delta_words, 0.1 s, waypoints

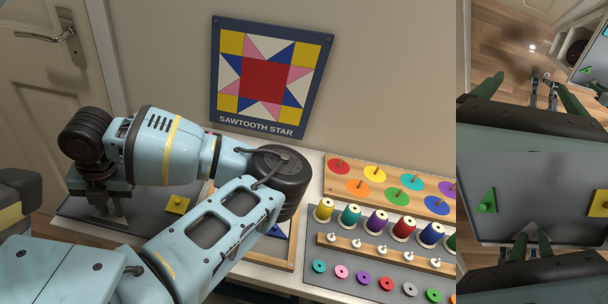R -207 552 372, -2 100 -1, 100 2 2, 23. L -542 338 476, 0 100 0, 99 0 -14, 110. Camera 579, 4 70 71, 100 -6 0

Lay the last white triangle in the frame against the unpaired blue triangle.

R right 0 close 23 L right 0 tipaway 0
